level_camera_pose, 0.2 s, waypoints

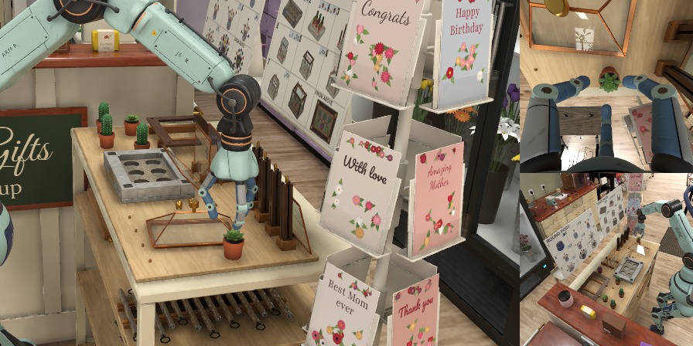R -8 663 1385, 0 100 0, 98 0 -19, 55, tips 0 -36 146, 31 18 147, -31 18 147. Base. Camera 1617, 3 38 93, 100 -7 0
R498666596500600500598500481055t500500500i500500500m500500500 B500500500

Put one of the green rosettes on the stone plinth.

R499667597501600500597499477055
